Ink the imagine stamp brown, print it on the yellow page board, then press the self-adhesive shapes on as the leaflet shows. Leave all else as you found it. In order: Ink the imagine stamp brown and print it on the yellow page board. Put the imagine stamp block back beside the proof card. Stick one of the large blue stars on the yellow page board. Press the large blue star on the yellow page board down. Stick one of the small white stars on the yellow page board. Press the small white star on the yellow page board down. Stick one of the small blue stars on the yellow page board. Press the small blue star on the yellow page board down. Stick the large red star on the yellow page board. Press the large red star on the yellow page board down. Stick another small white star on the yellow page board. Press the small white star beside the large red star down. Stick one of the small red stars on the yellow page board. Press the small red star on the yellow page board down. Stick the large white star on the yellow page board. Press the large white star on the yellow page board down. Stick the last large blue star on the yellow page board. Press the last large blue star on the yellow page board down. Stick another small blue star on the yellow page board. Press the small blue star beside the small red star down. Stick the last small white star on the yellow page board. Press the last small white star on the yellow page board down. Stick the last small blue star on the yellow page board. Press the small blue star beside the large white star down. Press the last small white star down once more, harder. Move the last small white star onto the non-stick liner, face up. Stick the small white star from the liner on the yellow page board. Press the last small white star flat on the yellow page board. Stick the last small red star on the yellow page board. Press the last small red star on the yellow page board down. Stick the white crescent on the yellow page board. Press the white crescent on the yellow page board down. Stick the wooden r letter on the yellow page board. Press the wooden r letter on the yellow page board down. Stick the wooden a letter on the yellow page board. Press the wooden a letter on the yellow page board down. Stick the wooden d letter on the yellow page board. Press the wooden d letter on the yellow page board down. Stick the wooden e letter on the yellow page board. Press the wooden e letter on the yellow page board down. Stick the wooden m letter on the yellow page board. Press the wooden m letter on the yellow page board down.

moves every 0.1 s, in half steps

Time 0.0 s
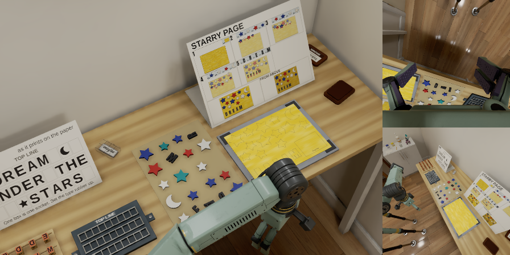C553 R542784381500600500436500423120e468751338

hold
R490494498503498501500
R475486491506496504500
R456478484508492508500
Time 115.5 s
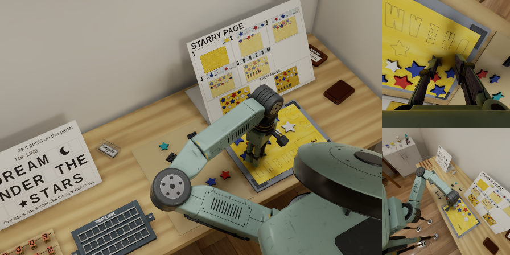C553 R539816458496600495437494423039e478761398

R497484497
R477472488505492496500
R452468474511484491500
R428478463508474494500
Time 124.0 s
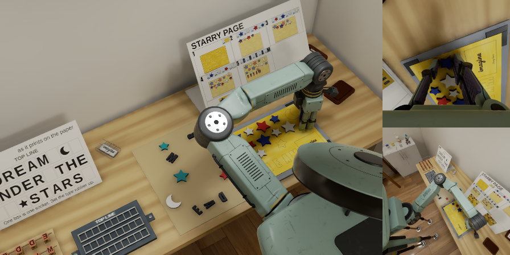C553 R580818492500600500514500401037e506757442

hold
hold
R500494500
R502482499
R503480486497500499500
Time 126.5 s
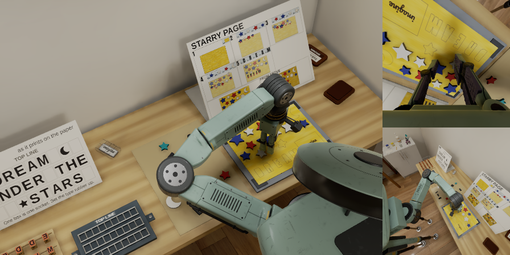C553 R549811466501600500445501416037e480766409

R470510480499520503500e487492460
R479512487501512502500
R491508493500506500500
hold
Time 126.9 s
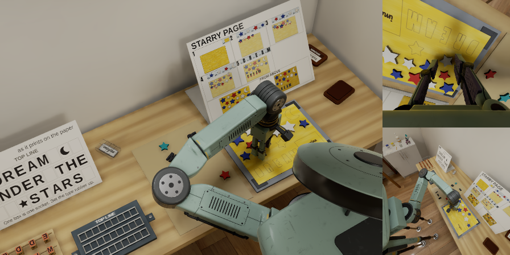C553 R544813462500600501436500423037e477766402

hold
hold
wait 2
R499500503
R499502503
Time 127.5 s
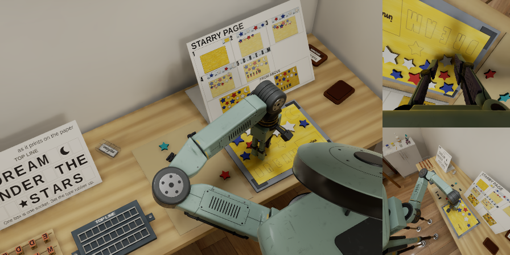C553 R544813462500600500436500423037e478766403

hold
hold
hold
R500506500
R500514500
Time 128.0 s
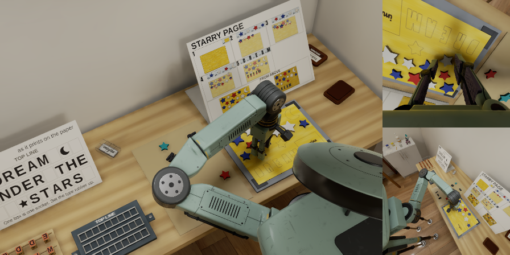C553 R544814463500600500436500423037e478766403

R500516500
R500514500
R500510500
R500508500
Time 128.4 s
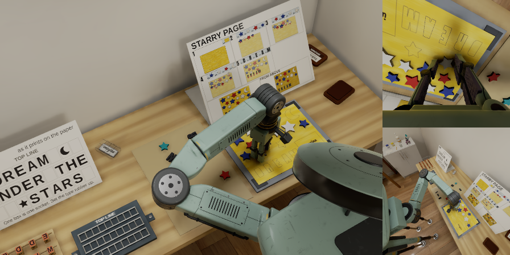C553 R544817463500600500436500423037e477768403

hold
hold
hold
R502500499500500500492
hold
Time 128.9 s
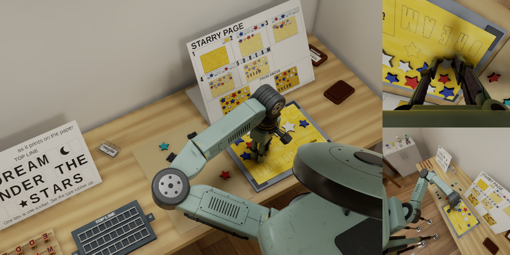C553 R544818463500600500436500423037e477768403

R500500500
hold
hold
hold
R500496500500500500494
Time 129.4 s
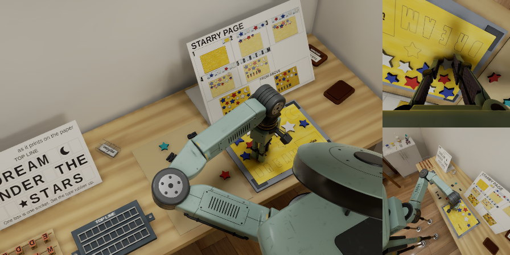C553 R544817463500600500436500423031e477768403

R500490500
R500482500
R500478500
R500486500
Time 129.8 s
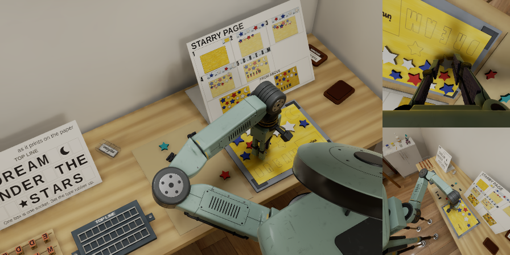C553 R544814463500600500436500423030e477766403

hold
hold
R501508502
R501514502
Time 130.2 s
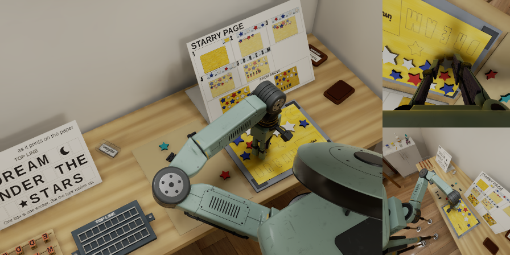C553 R544815463500600500436500423030e478766403

R500516500
R500516500
R500512500
R500508500
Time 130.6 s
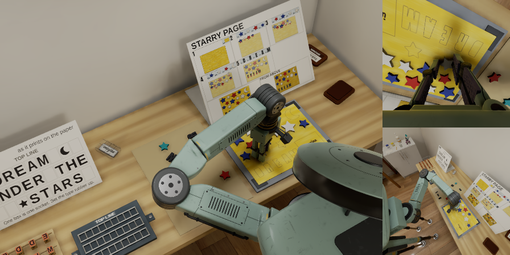C553 R544818463500600500436500423030e477768403

R500504500
hold
hold
R500502500500500500510
R500502500500500500509
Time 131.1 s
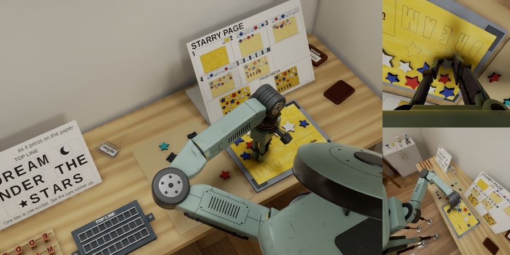C553 R544818463500600500436500423032e477768403

hold
hold
hold
hold
R500494500
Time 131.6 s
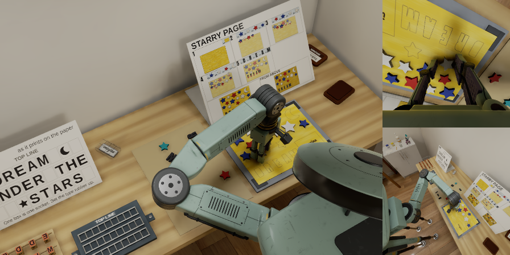C553 R544818463500600500436500423039e477768403

R500482500
R492480490496500502500
R476492473490500506500
R471504471490500508500
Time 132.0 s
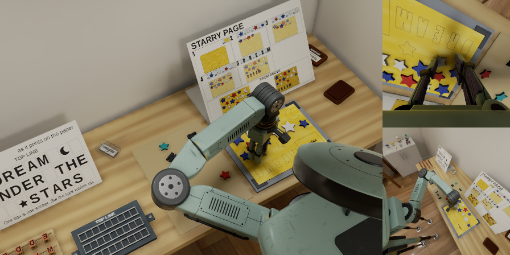C553 R541815460498600497437496423039e477766401

R485512485495500504500
R497512497
hold
R500506500498500501500
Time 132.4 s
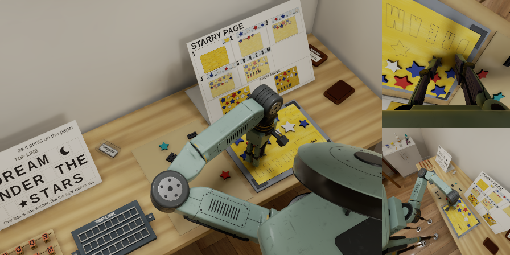C553 R540816458496600495437494423039e477766400

hold
hold
R500496500498500501488
R503486501500498500500
R519476514506490498500
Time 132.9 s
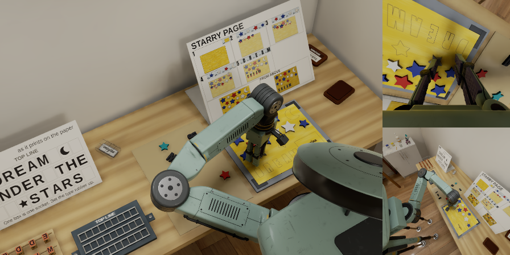C553 R540815459496600495437494423035e477766400

R536474528510478494500
R550480542508470494500
R562488550503464497500
R566494553500462500500
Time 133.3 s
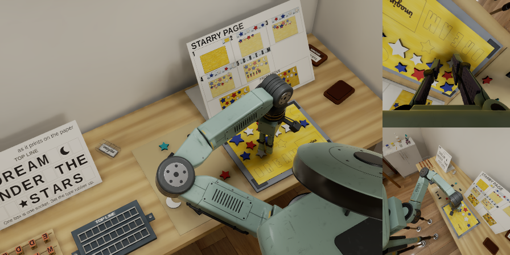C553 R550810467500600499455499411027e482760409

R566498555500462500500
R566500553502464499500
R566502553502462499500
R566502555502462499500e547504571
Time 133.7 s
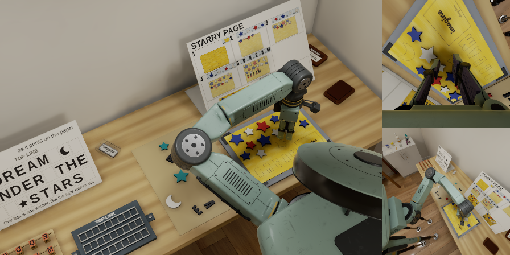C553 R565810478500600499482499402027e492754425

R564506553502462499500e548518573
R557510548502466499500
R549510538502474499500
R535510526502482499500
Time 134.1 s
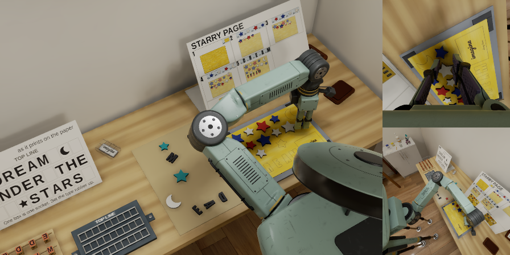C553 R576812488500600499505499400027e503755438

R521512519502488499500
R511508511502494499500
hold
hold
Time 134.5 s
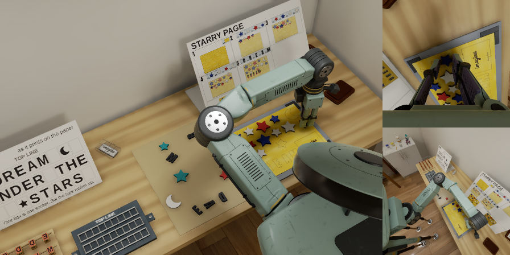C553 R581814491500600500513500401027e506755441

R497500499500500500500
hold
R500500500
R501504502
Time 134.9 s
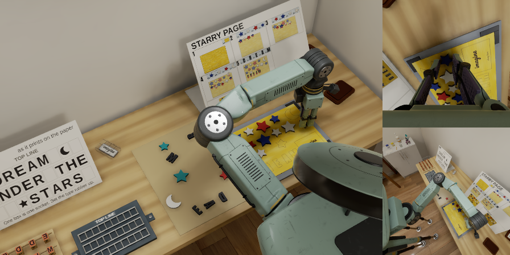C553 R580813491500600500513500401027e505755441

R501510502
R499514503500498500500
R500514500
R500514500
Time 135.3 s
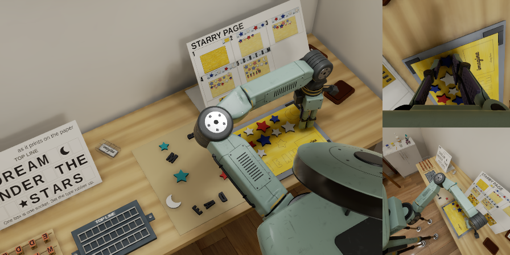C553 R580816491500600500514500401027e505757441

R500510500
R500506500
hold
hold
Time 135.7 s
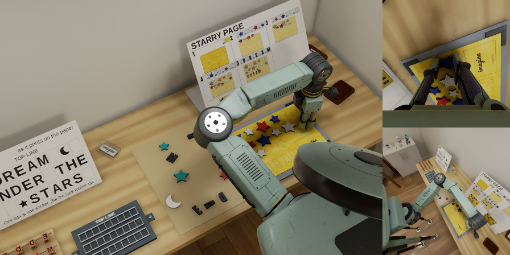C553 R580818491500600500514500401027e505757441

hold
R500500500500500500493
hold
hold
hold
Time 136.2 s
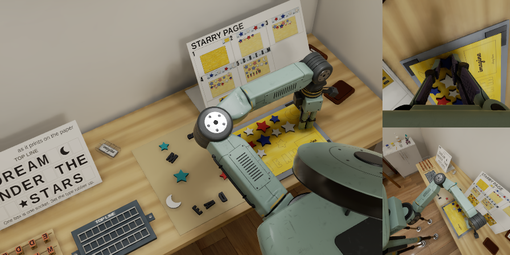C553 R580818491500600500514500401023e505757441

hold
hold
R500500500500500500515
hold
hold
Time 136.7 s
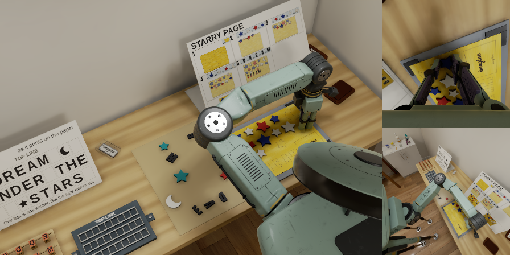C553 R580818491500600500514500401029e505757441

hold
hold
hold
R500494500
R500482500
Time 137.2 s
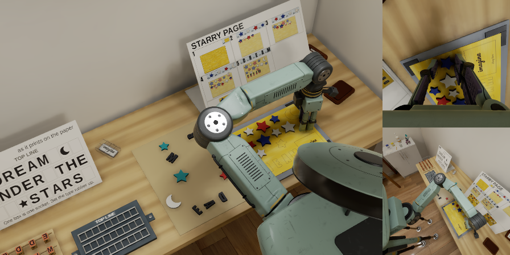C553 R580817491500600500514500401038e505757441

R502480488496500500500
R505492465488500498500
R505504461488500498500
R502512480493500499500
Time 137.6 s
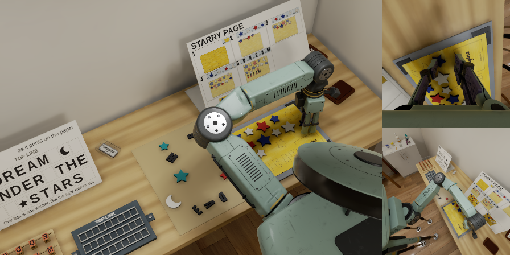C553 R581815486501600494514494401038e505756440

R500512496
hold
hold
R500498500
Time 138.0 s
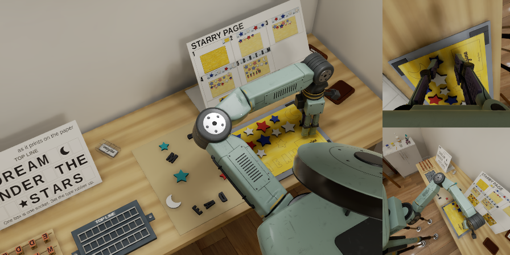C553 R581816485501600493514493401038e504757440

R500486500500502500500
R491468495507508501500
R481456486514514503500
R473458481509518501500
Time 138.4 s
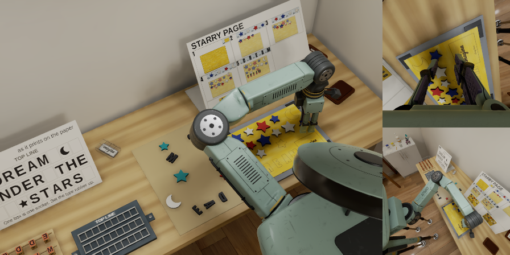C553 R579809483500600500506500400038e503754437

R467466483503518501500
R478482490500510500500
hold
hold
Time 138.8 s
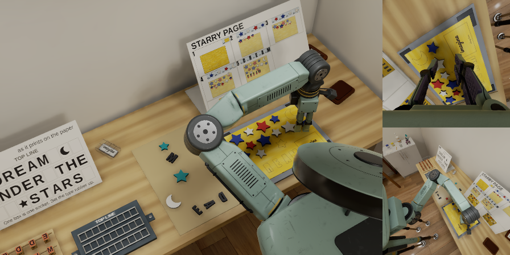C553 R575805481500600500500500400038e499753433

hold
B499499501
B493495508
B482486520
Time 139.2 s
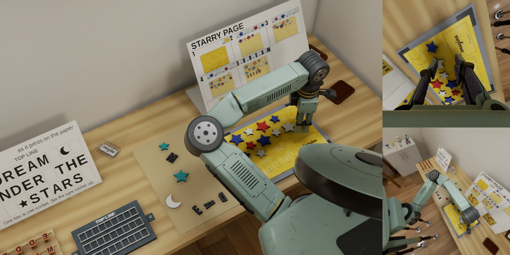C553 R574806481500600500501500400038e499753432

B471476533
B462468543
B459466547
B462468544
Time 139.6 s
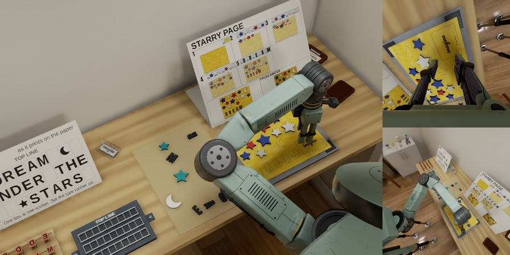C553 R575805469500600500515500401038e506753413

B467472538
B478481526
B489491513
R496502502
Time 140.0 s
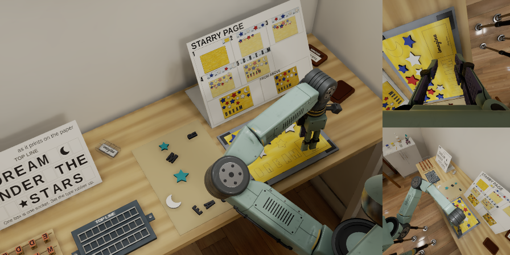C553 R576805464500600500521500402038e512753401

hold
hold
hold
hold
hold
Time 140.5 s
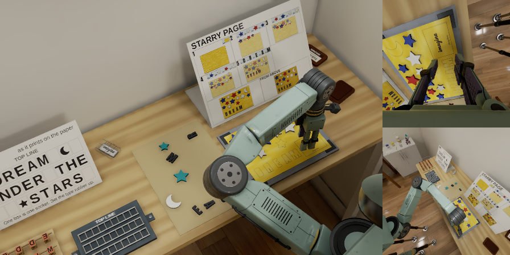C553 R575805465500600500521500402038e511753401

R488502498500506500500
R477504497500514500500
R464506496500520500500
R453510496500526500500
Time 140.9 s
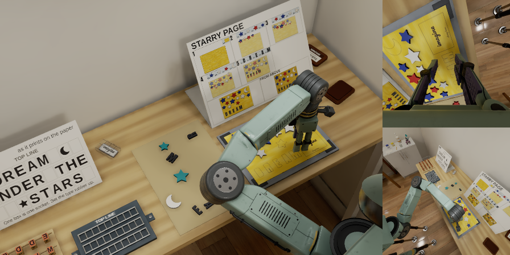C553 R569806464500600500509500400038e509755399

R443512494500532500500
R439512493500536500500
R437514494500536500500
R439516493500534500500
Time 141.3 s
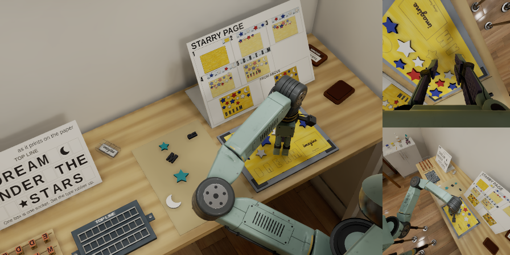C553 R556809463501600500483500401038e504762391

R443516494501532502500
R455514495501528502500
R466514497500520500500
R480512498500512500500
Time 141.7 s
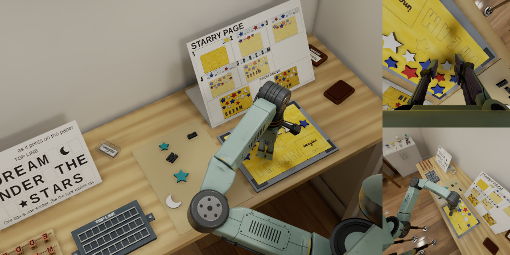C553 R547813462501600500465500406038e500767386

R488508498
hold
hold
hold
R501508502
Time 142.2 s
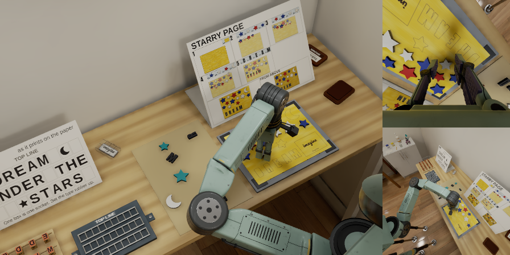C553 R546813462500600500464500407038e500768385

R502514504500502500500
R501516502
R500514500
R500512500
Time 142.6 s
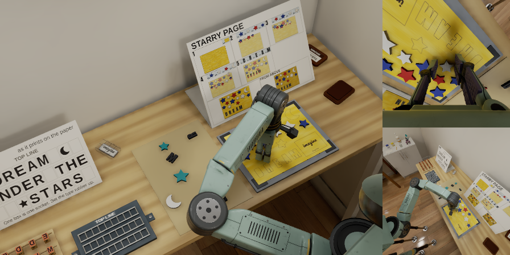C553 R546817462500600500463500407038e500769385

R500508500
R500504500
hold
hold
R500500500498500501492
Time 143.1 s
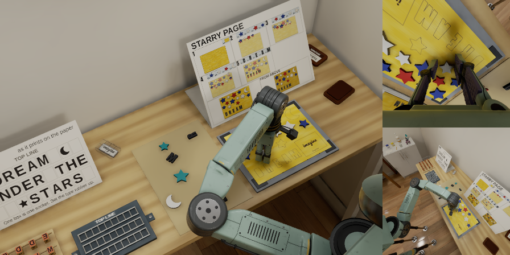C553 R546818462500600500463500407038e499770385

hold
R500500500500500500500
hold
hold
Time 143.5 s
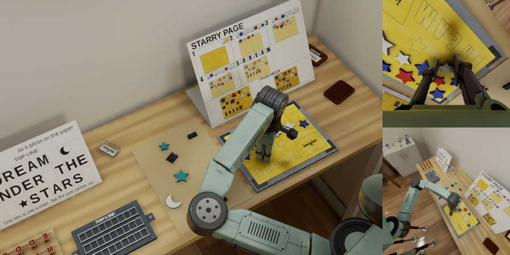C553 R546818462500600500463500407032e500770386

R500500500500500500497
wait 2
Re499510503
Re496530506
Re496544510
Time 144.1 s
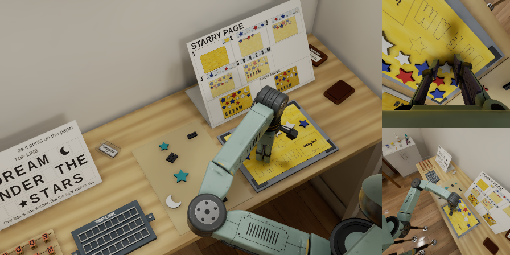C553 R546818462500600500463500407032e499773386

Re498540512
R500496500
R500490500e503486501
R500484500e501480497
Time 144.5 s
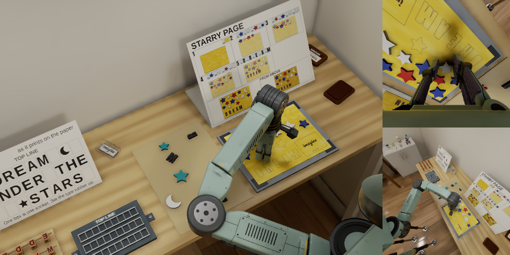C553 R546817462500600500463500407032e499776388

R499482498500498500500e501484497
R485476491498490496500
R469470483497482493500
R458468477497474488500
